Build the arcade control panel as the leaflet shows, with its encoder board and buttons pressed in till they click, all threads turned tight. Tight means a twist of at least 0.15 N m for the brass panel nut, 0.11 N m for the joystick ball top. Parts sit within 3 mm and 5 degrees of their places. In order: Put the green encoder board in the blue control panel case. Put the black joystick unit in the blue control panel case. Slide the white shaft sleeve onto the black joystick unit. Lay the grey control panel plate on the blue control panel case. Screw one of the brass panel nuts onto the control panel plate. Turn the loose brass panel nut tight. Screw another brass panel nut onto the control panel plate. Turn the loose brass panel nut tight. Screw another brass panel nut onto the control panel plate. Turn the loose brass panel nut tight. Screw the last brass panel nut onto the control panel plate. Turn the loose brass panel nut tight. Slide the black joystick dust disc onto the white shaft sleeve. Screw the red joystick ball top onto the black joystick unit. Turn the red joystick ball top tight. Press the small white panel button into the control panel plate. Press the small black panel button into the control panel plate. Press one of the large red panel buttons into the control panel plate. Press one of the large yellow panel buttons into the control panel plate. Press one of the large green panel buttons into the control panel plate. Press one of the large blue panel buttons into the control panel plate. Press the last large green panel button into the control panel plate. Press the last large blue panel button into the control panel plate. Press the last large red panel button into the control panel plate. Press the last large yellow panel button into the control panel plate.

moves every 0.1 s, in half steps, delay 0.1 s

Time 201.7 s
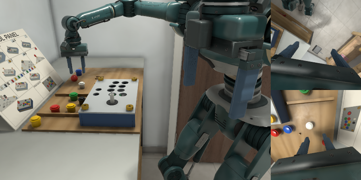C525 R430583482501600501402501479045e494513518 L530538327500600501532501405110e588509286

R459512560502450501500
R473508540500466500500
R486504520500482500500
hold
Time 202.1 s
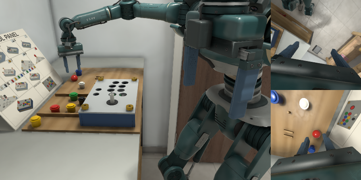C525 R424585492501600502412502453045e493515516 L530538327500600501532501405110e588509286

R498500499
hold
R500502500
R500512500
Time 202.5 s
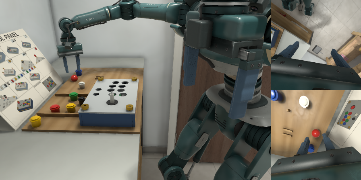C525 R424585492501600502412502453045e493515516 L530538327500600501532501405110e588509286

R500524500
R500538500499500502500
R500546500
R500542500
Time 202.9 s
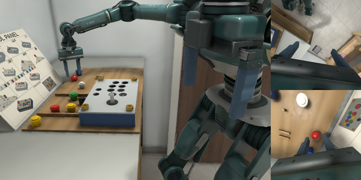C525 R424593492500600502412501453045e492518515 L530538327500600501532501405110e588509286

R499530497
R500516500
R500504500
hold
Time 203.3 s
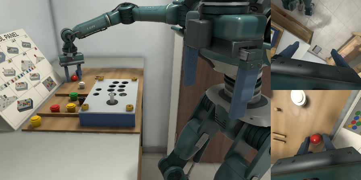C525 R424597492500600502412501453045e492520515 L530538327500600501532501405110e588509286

R500500500500498500460
R500500500500498500460
R500500500500500500460
hold
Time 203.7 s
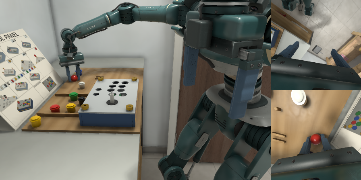C525 R424597492500600502412501452033e492520515 L530538327500600501532501405110e588509286

hold
hold
R500490500e501488503
R502478496500498500500
R515462476500482500500
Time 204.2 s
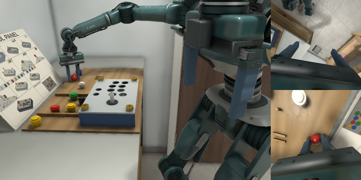C525 R424595491500600502412501452032e492518515 L530538327500600501532501405110e588509286

R533452451500462500500
R544452432500446500500
R552464420500436500500
R556472416500432500500
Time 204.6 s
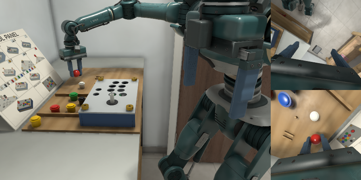C525 R432586478499600501436501424032e494514518 L530538327500600501532501405110e588509286

R559476415501432498500
R558476412499432497500e491482485
R558478412499430497500e488480479
R557476414498430499500
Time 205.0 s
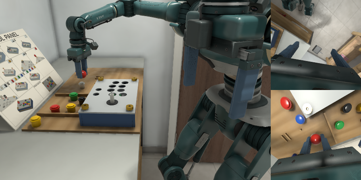C525 R445580459500600501482501402032e492511515 L530538327500600501532501405110e588509286

R557476414500432500500
R557478414500432500500
R557478414498432499500
R556478416499432497500
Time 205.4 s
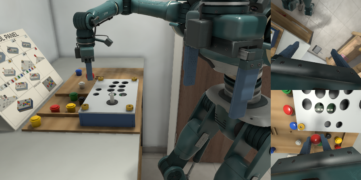C525 R457575440500600500533500406032e488508508 L530538327500600501532501405110e588509286

R557476414501432498500e476480443
R557478414500432500500e477480439
R557478414498432499500e480484438
R557480414498432499500e482488430
